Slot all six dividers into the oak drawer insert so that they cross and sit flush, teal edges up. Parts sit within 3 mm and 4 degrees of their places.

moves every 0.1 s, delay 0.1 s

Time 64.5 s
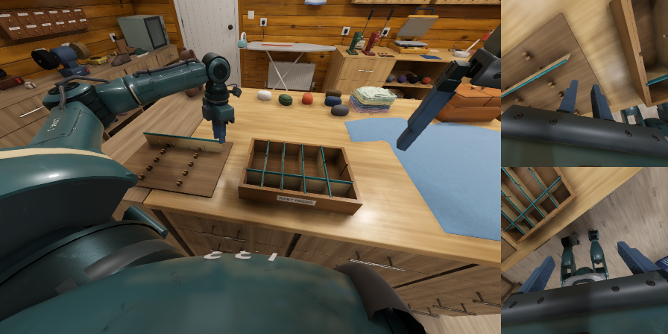C545 R561532287500600501585500447110e609493231 L468584369493600494561499421025e411537331 E532546

L468499515501520498500
L468499515501519498500
L468500515501519498500
L467500514501519498500
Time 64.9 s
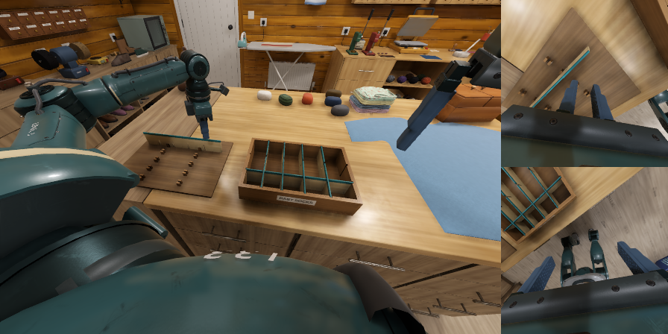C545 R561532287500600501585500447110e609493231 L454584375495600497537499407025e404537326 E532546

L468500514501519498500
L468500514500519498500
L468501514500519498500
L467503515500519498500
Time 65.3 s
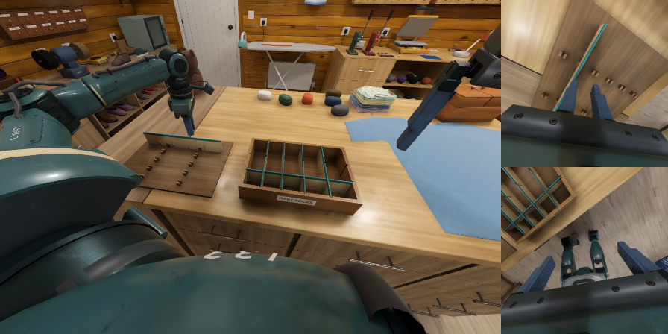C545 R561532287500600501585500447110e609493231 L441584381498600499511500401025e399537321 E532546

L465506516500517498500
L470510513500513499500
L480514508500507500500
L490513504500503500500
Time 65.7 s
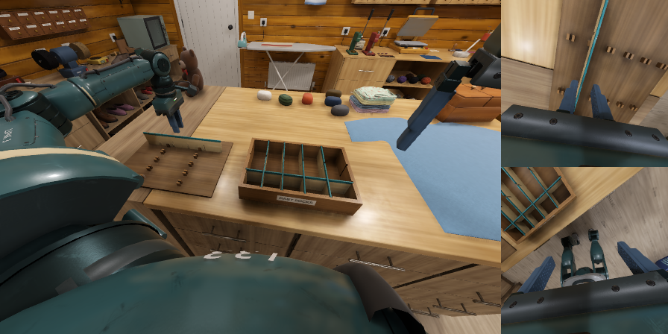C545 R561532287500600501585500447110e609493231 L427586387501600500488500401025e397537319 E532546

L496507502
hold
hold
hold
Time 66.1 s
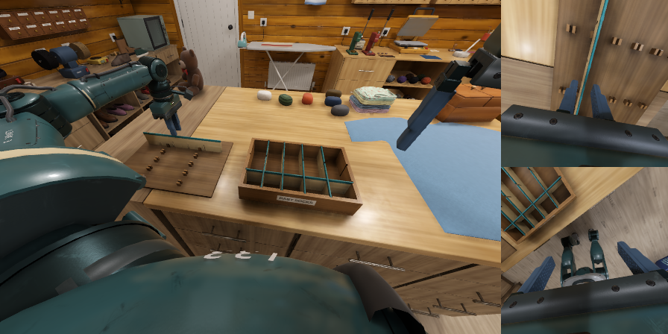C545 R561532287500600501585500447110e609493231 L424589388501600499485500401025e396537319 E532546

L501506499
L502513499
L501519499e499500500
L501521499500500500494e499499500
L500519500
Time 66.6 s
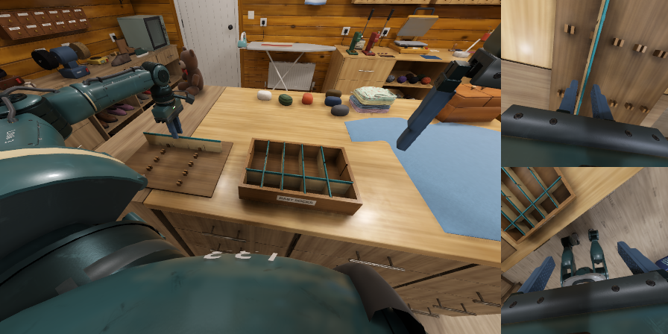C545 R561532287500600501585500447110e609493231 L425594387501600500485500401025e396538319 E532546

L500515500
L500508500
hold
hold
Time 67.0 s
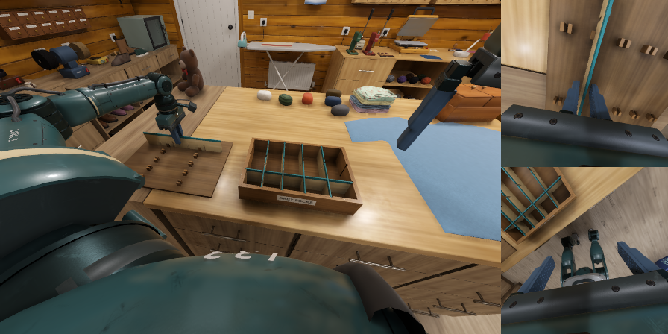C545 R561532287500600501585500447110e609493231 L425600387501600500485500401019e397538319 E532546

L500500500500500500482
hold
hold
hold
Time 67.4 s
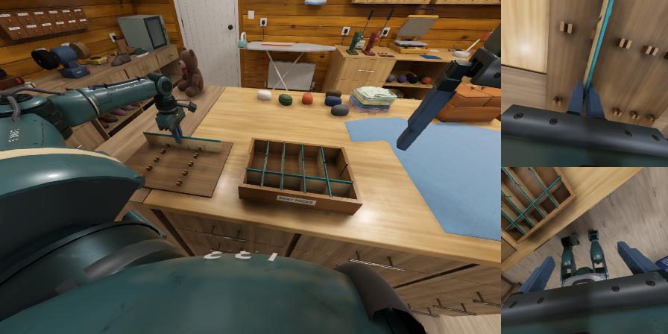C545 R561532287500600501585500447110e609493231 L425600387501600500485500401004e397538319 E532546

hold
hold
L500490500
L500478500
L500463500
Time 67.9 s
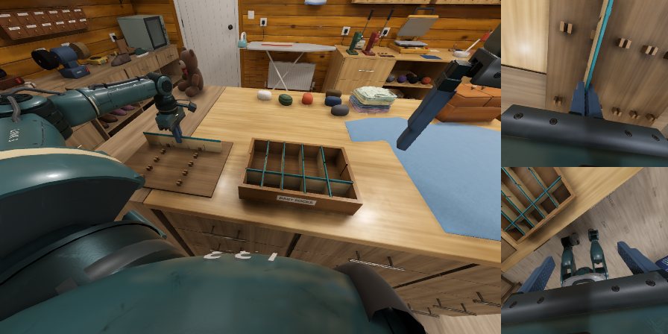C546 R561532287500600501585500447110e609493231 L425599387501600500485500401003e397538319 E532546

L502454500
L513453497
L527460492
L542475487
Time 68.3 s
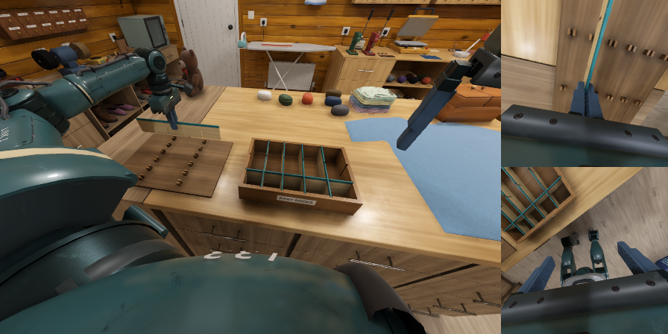C545 R561532287500600501585500447110e609493231 L427582387501600500485500401003e397536319 E532546

L550488485
L555497484
L555500484e517499516
L555501483e520499517
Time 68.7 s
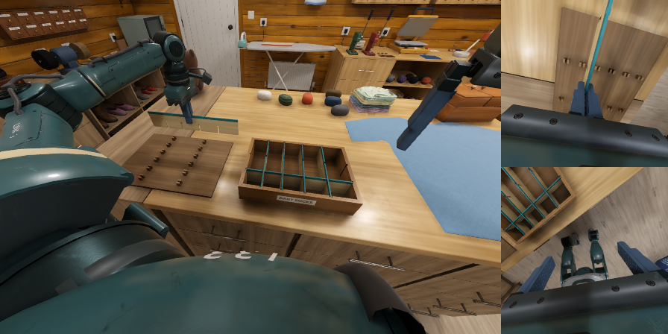C545 R561532287500600501585500447110e609493231 L446575381501600500485500401003e402535324 E532546

L555501483e523499518
L555501483e527500519
L555500484e530500519
L555500483e533500519
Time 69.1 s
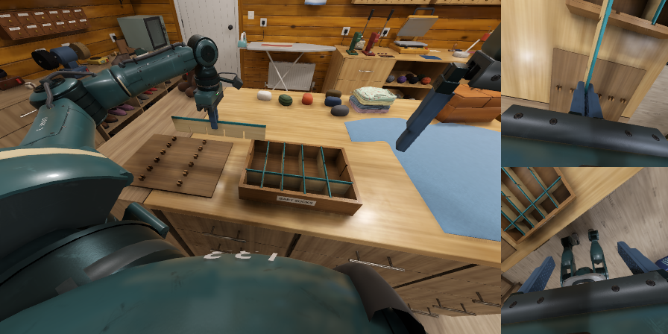C545 R561532287500600501585500447110e609493231 L469576375501600499485499401003e411535331 E532546

L555500483e536500518
L555501483e538499516
L555501484e540499514
Re499500500 L555500484e543498512
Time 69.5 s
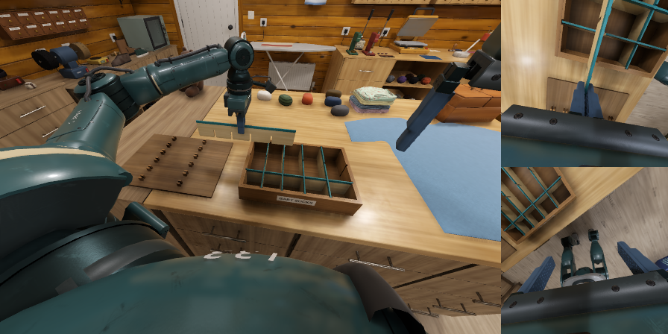C545 R561532287500600501585500447110e609493231 L492576368501600499485499401003e426535338 E532546

L555500484e547498510
L555501484e548499507
L554502484e549500504
L552506484e546501500
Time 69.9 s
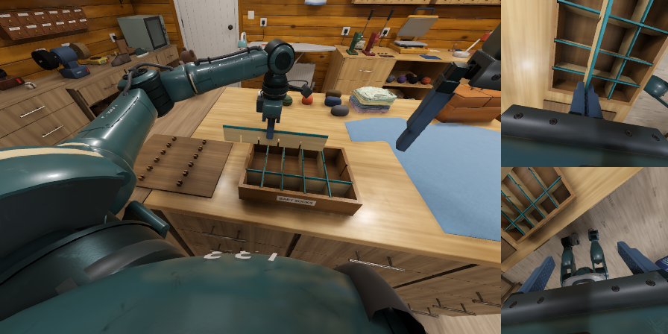C546 R561532287500600501585500447110e609493231 L512576362500600498485498401003e445534342 E532546

L546510486e542503499
L532514490e528505498
L517515495
L506511499
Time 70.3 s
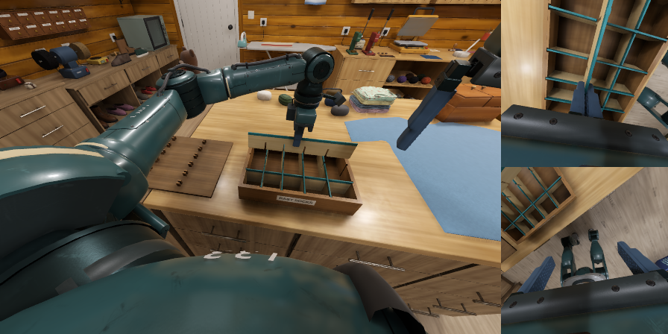C546 R561532287500600501585500447110e609493231 L533579356500600498485498401003e462535342 E532546

hold
hold
hold
L497501500500500498500
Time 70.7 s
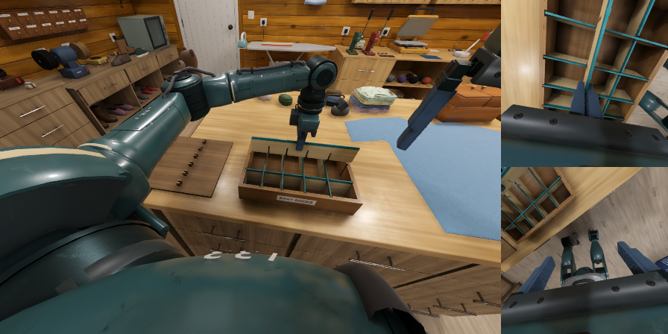C545 R561531287500600501585500447110e609493231 L536583356501600498485498401003e463536342 E532546

L495502500500500497500
L496503500
L499503500500500499500
L500504500
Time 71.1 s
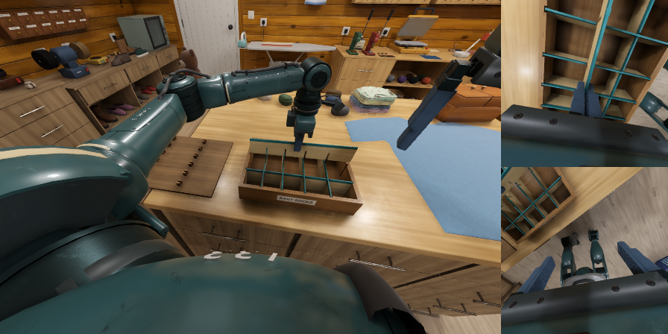C545 R561531287500600501585500447110e609493231 L534583356504600498485499401003e460537342 E532546

L499505500500500499500
L498505500
L497505500
L498505501
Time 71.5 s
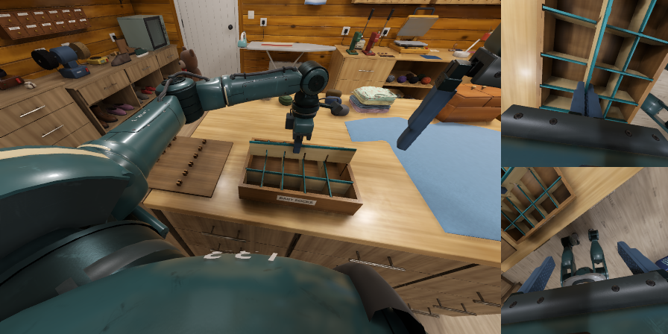C545 R561531287500600501585500447110e609493231 L534585356505600498485499401003e459538342 E532546

L499505500
L500505500500500501500
L500506500
L501508500500500502500
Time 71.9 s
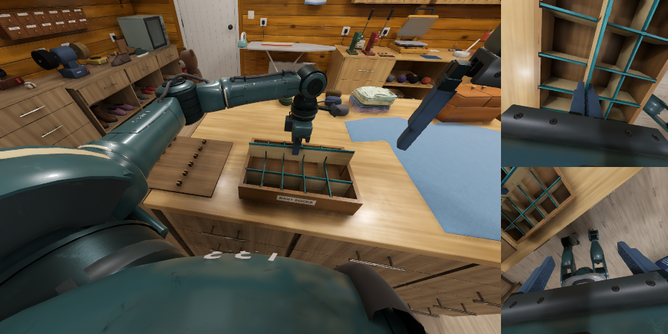C545 R561532287500600501585500447110e609493231 L534587356504600498485499401003e459539342 E532546

L501510500500500502500
L502512500500500502500
L502514499501500501500
L501516499
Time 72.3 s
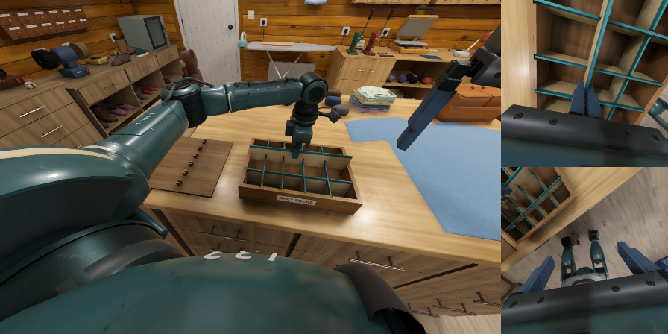C545 R561531287500600501585500447110e609493231 L534592356501600498485499401003e461541342 E532546

L500516499
L501515499
L501514499
L501510499
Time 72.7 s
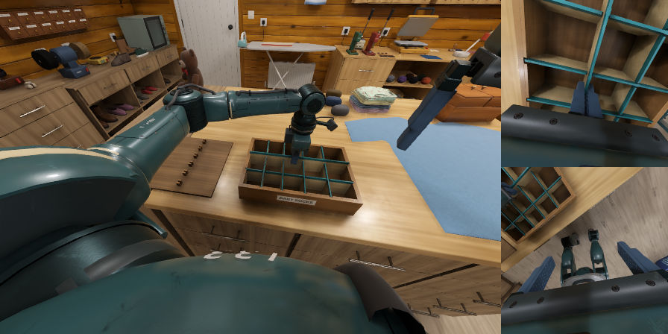C545 R561531287500600501585500447110e609493231 L534599356501600499485500401003e461544341 E532546

L501506499
L501503499
hold
hold
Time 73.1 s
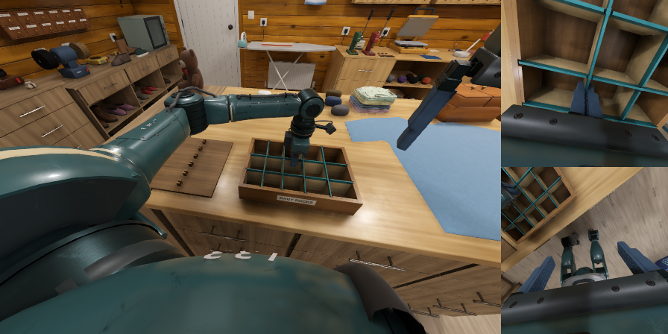C545 R561531287500600501585500447110e609493231 L534601356501600499485499401003e461545341 E532546

hold
L501501499499500500513
hold
L500500500500500500500
hold
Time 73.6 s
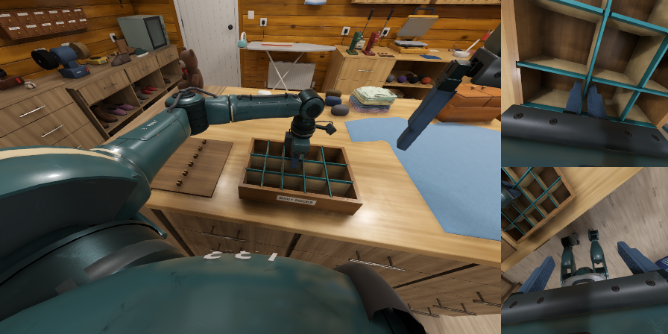C545 R561532287500600501585500447110e609493231 L534601356501600499485499401016e462545341 E532546

L500495500500500500508
L500488500
L500477500e499487501
L499467500e500480502
